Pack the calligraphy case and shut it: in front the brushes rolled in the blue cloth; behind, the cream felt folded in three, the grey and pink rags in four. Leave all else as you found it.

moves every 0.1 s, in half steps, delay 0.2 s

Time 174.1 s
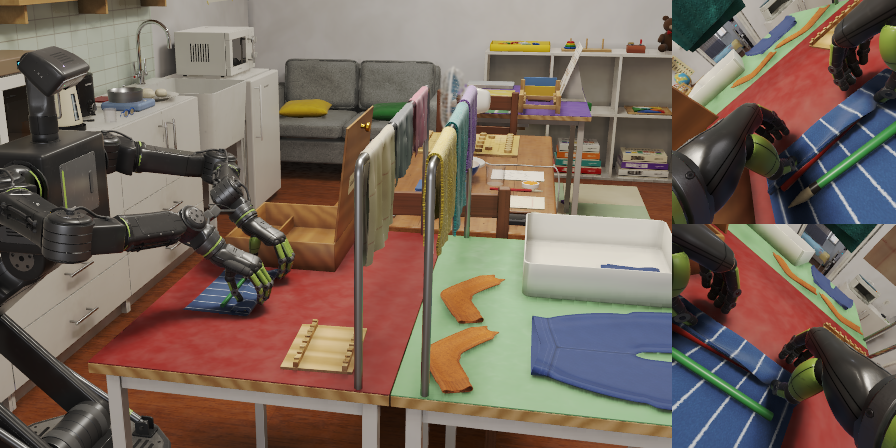C517 R454678687510599510599490493039t515520624i521574625m504574625r488574621l472576609e375622625 L461680723505599486407510536037t515479624i521427625m504427625r487426622l473424610e419635814

R502500498506506515500 L502502500501494516500i500499500r500499500
R502502498506506515500 L502502502501494516500
R500502498504504513500 L502500502502496514500
R500500500502504511500 L500500502502496512500
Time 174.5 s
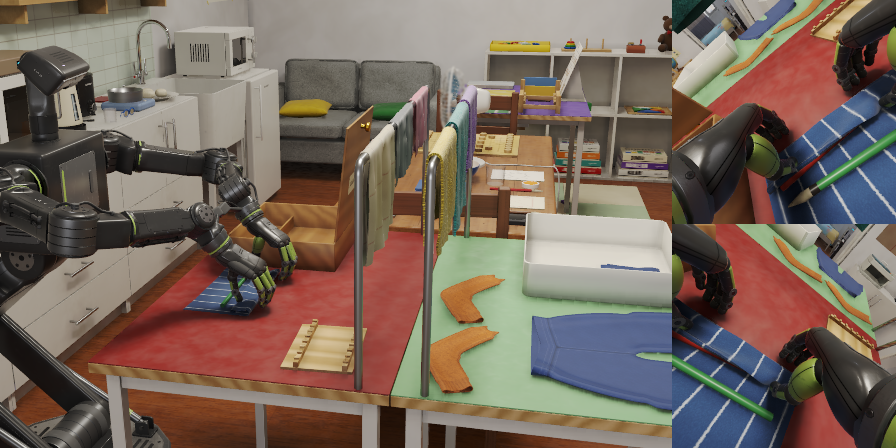C517 R454679687500599514599502488041t515519624i521575625m504575625r488575621l473577609e377620628 L461681723494599488405499532039t515480624i521426625m504426625r487426622l473424610e420634811

R498498500503504509500i500499500r500496500l500496500 L498500500501498508500i500499500r500503500l500502500
R498498500501502506500t500505500i500497500m500499500r500494500l500494500 L498498502501498506500t501495500i500502500m500501500r500506500l500505500
R496500499501502504500t500503500m500497500r500498500l500498500 L496498501501498504500t500497500i500504500m500503500r500503500l500503500
R496498499501502504500t500505500i500497500m500498500r500497500l500497500 L496498501501498504500t500496500i500502500m500501500r500503500l500503500
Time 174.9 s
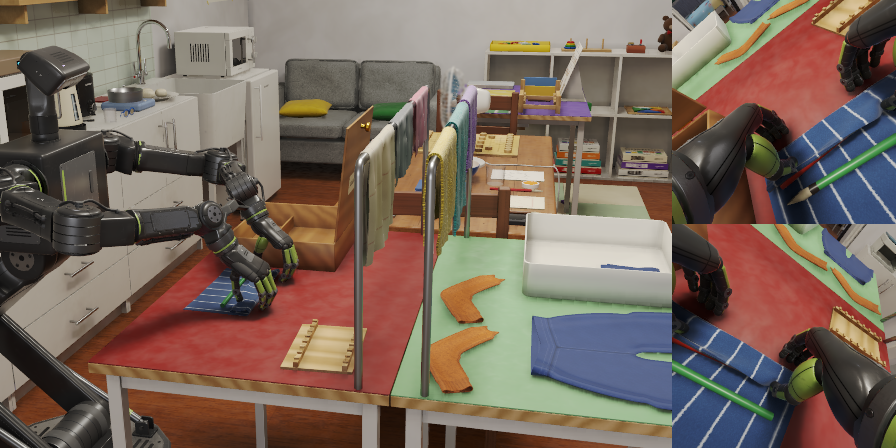C517 R454680687492598516598510486041t515519624i521574625m504575625r488573621l473575609e378620629 L461681723486598488405490530039t515480624i521426625m504426625r487427622l473425610e421633810

R494498501t500502500m500496500r500500501l500500499 L495500503501498504500i500503500m500504500r500501500
R496498501500500502500t500504500i500497500m500499500r500496500l500496500 L495498503t500498500i500501500m500501500r500503500l500503500
R496498501500500502500t501509498i500494499m500497499r500496500l500496500 L496498501502500502500t501493499i500504500m500502500r500503500l500503500
R496498501500500502500t500501500i500498500m500498500r500500499l500500501 L496498501t501487497i500506499m500503499r500503500l500503500
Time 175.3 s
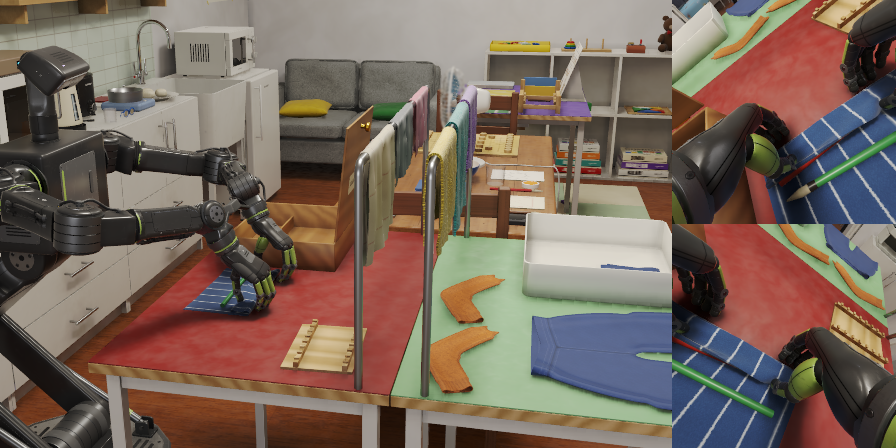C517 R453680687490598517598513485033t515524624i521571625m504571625r488570622l473572609e378620629 L460681724483598489405487529031t515476624i521429625m504429625r487431622l473429610e421633809

R496498501502500502500t500503500i500497500m500498500r500497500l500497500 L496498501500500502500i500506499r500503500l500503500
R496500501502500502500t500504500i500497500m500498500r500497500l500497500 L496498501499500504500t499503501i500499500m500500501r500503500l500503500
R496500501500500502500t500507499i500496499m500497500r500495500l500495500 Lt500501501i500501500m500501500
R496500501500500502500t501509498i500495498m500497499r500496500 Lt500494498i500505499m500503499r500502500
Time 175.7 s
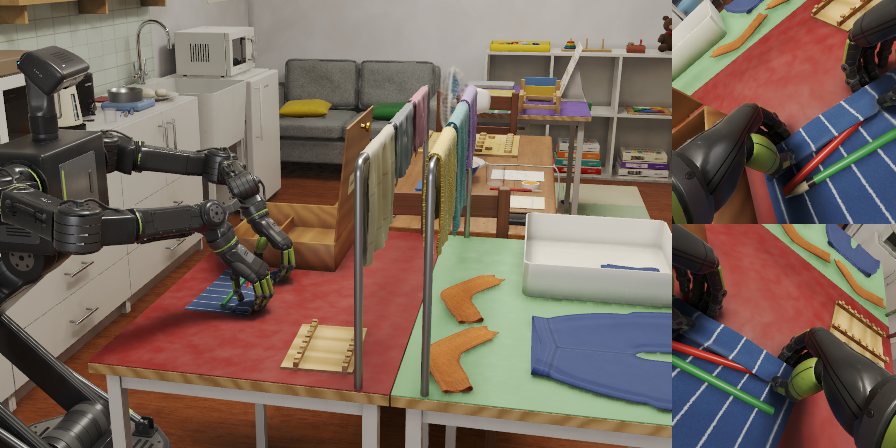C517 R453680687488598518598515485026t515527624i521567625m504569625r488567622l473569609e379620629 L460681724482598490405485529017t516465622i521435624m504432624r487434622l472432610e421633809

Rt501507498i500495499m500497499r500497500l500497500 L498498502t501487497i500508499m500505499l500501500
Rt500503500i500498500m500499500 Lt501490497r500502500l500502500
Lt501495499
Rt499498501m500500501r500499500l500499500 Lt500501501i500501500m500501500r500503500l500503500
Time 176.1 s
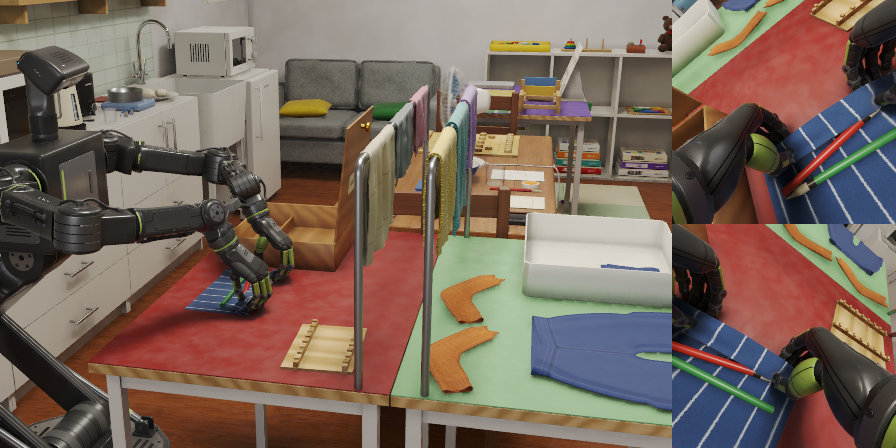C517 R452679687487598518598516485015t516534622i521563624m504566624r488562622l473564609e379619629 L459681724481598489405484529009t516461621i521439624m504435624r487437622l472434610e421633809

Rm500499500r500498500l500498500 Lt499503502
R498500502t500498500m500499500r500499500l500499500 L496500501502500500500t499504502i500499501r500501500
R494498501t499496501i500502501m500501500r500503500l500503500 L494498501t499507502i500496501m500498501r500497500l500497500
R492496501t499492501i500506501m500504500r500509500l500509500 L494494501502500502500t499513502i500492501m500495501r500492500l500492500
